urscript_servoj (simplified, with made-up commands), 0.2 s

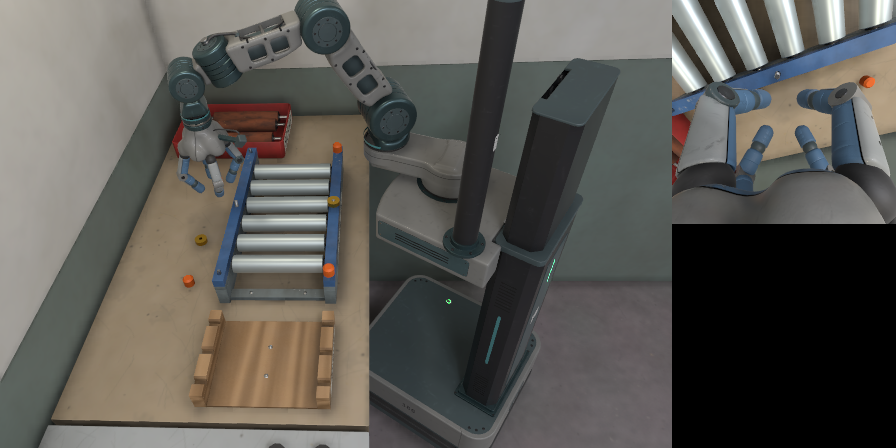R joints -11 -40 23 87 0 69 -9, 479 362 156, 0 0 -100, 49 87 0, 50, tips 0 -34 157, 34 0 158, 0 35 158, -34 0 157. Torso joints 587. Base. Camera -333 914 933, 45 -54 -71, -80 -60 -5
servoj([-0.1998, -0.7066, 0.4081, 1.5251, -0.0048, 1.2109, -0.1497])
rq_move(176)
set_thumb([0.000, -0.034, 0.157])
set_index([0.034, 0.000, 0.158])
set_middle([0.000, 0.035, 0.158])
set_ring([-0.034, 0.000, 0.157])
set_torso([0.587])
set_base([0.000, 0.000, 0.0000])

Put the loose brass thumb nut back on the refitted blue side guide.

servoj([-0.1989, -0.7219, 0.4735, 1.4299, -0.0036, 1.2411, -0.5726])
set_thumb([0.000, -0.034, 0.158])
set_base([0.000, 0.000, 0.0002])
